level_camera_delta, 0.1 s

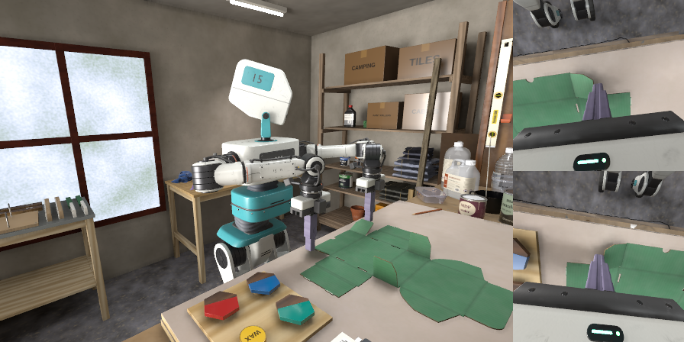R 156 418 780, -1 100 0, 79 1 62, 0. L 425 420 995, 1 100 1, 78 -2 62, 0. Base. Camera 502, -1 22 98, 100 3 0

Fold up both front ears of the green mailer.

R496494498505500493501 L503494502494501508500 B500500500
